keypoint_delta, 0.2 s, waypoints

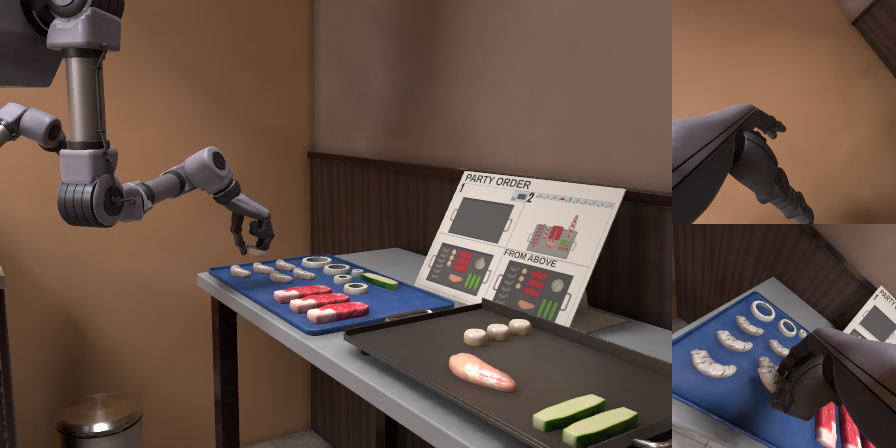R -195 320 1492, 0 100 0, 87 0 49, 19, tips 15 29 124, 22 63 126, 5 62 126, -12 41 58, -28 39 52. L -709 173 1771, -14 88 46, -6 45 -89, 96, tips 15 12 123, 26 -105 124, 5 -106 125, -16 -106 122, -40 -102 103. Base. Camera 1261, 0 17 98, 100 0 0

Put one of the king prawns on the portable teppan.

R500501500512500507488500494t501506499i500497499m500497498r500500500l500500500 L500499501500500498500501498 B498491477
